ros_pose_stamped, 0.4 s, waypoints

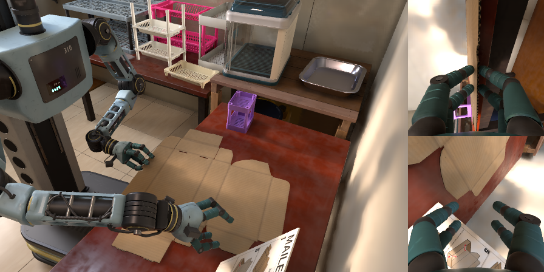R 695 -214 732, 62 50 -60, 27 58 77, 54, tips 18 -35 131, 19 35 131, -19 35 131, -19 -35 131. L 350 48 614, 99 -1 -14, -14 0 -99, 4, tips 18 10 131, 19 -10 131, -19 -11 131, -19 11 131. Base. Camera 796 -640 1352, -25 75 -61, 94 34 2
right_pose: {position: {x: 0.6946, y: -0.2138, z: 0.7322}, orientation: {x: 0.268, y: 0.853, z: 0.373, w: 0.247}}
right_gripper: {position: 0.0537}
right_thumb: {thumb_x: 0.0182, thumb_y: -0.0351, thumb_z: 0.1313}
right_index: {index_x: 0.0186, index_y: 0.0348, index_z: 0.1310}
right_middle: {middle_x: -0.0186, middle_y: 0.0350, middle_z: 0.1309}
right_ring: {ring_x: -0.0186, ring_y: -0.0347, ring_z: 0.1311}
left_pose: {position: {x: 0.3499, y: 0.0479, z: 0.6143}, orientation: {x: -0.534, y: 0.536, z: -0.464, w: 0.461}}
left_gripper: {position: 0.0044}
left_thumb: {thumb_x: 0.0184, thumb_y: 0.0102, thumb_z: 0.1312}
left_index: {index_x: 0.0186, index_y: -0.0103, index_z: 0.1313}
left_middle: {middle_x: -0.0186, middle_y: -0.0106, middle_z: 0.1311}
left_ring: {ring_x: -0.0186, ring_y: 0.0106, ring_z: 0.1311}
base: {forward: 0.0000, left: 0.0000, turn_left: 0.000}

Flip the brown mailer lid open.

right_pose: {position: {x: 0.6948, y: -0.2137, z: 0.7320}, orientation: {x: 0.268, y: 0.853, z: 0.373, w: 0.247}}
right_gripper: {position: 0.0541}
right_thumb: {thumb_x: 0.0182, thumb_y: -0.0353, thumb_z: 0.1313}
right_index: {index_x: 0.0186, index_y: 0.0352, index_z: 0.1310}
right_middle: {middle_x: -0.0186, middle_y: 0.0354, middle_z: 0.1309}
right_ring: {ring_x: -0.0186, ring_y: -0.0349, ring_z: 0.1311}
left_pose: {position: {x: 0.3413, y: 0.0464, z: 0.6138}, orientation: {x: -0.534, y: 0.536, z: -0.464, w: 0.461}}
left_gripper: {position: 0.0000}
left_thumb: {thumb_x: 0.0184, thumb_y: -0.0028, thumb_z: 0.1256}
left_index: {index_x: 0.0186, index_y: 0.0094, index_z: 0.1227}
left_middle: {middle_x: -0.0186, middle_y: 0.0084, middle_z: 0.1224}
left_ring: {ring_x: -0.0186, ring_y: -0.0084, ring_z: 0.1224}
base: {forward: -0.0001, left: 0.0001, turn_left: 0.000}
